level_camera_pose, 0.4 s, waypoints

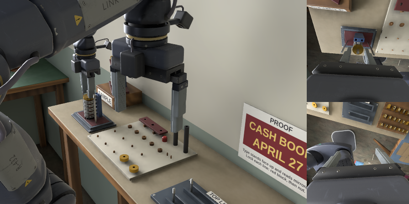R -10 267 555, 0 100 0, 78 0 -62, 110. L -214 465 1130, 0 100 0, 54 0 -84, 41. Camera 567, 0 41 91, 100 0 0
R498567389500600500578500438110 L447616532500600500554500416041

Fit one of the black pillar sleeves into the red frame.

L459607525506600504554500416041
